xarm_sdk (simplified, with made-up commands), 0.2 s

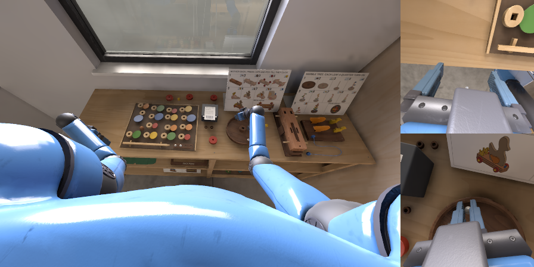R 689 -172 871, 45 27 -85, 51 -86 0, 14. L 341 658 918, 0 0 -100, 0 -100 0, 94. Base. Camera 95 9 1650, 47 7 -88, 15 -99 0
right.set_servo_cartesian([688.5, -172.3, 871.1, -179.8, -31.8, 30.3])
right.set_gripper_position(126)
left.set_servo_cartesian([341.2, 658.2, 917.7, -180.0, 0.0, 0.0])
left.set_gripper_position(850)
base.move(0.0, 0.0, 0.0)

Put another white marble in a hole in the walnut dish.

right.set_servo_cartesian([687.9, -171.4, 869.0, -180.1, -32.0, 30.5])
right.set_gripper_position(0)
left.set_servo_cartesian([340.9, 658.7, 917.4, -180.0, 0.0, 0.0])
